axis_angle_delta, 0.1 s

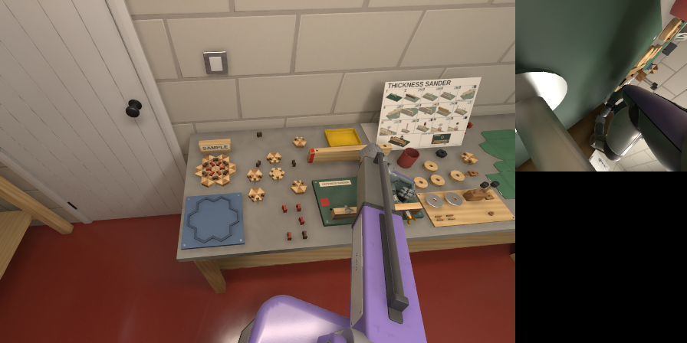R 616 -176 44, -89 -41 -22, 46 -81 -37, 0, tips 18 33 105, 19 61 103, 7 32 71, -8 29 65, -17 31 57. Base. Camera 28 196 826, 57 20 -80, 33 -94 0

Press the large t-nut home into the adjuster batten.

position: -0.1 0.0 0.0; rotation: -0.51 0.27 -0.81 0.2; thumb: 0.0 0.3 -0.2; index: 0.1 -0.5 -0.1; middle: 0.0 0.0 -0.1; ring: 0.0 0.0 -0.1; little: 0.0 0.0 0.0
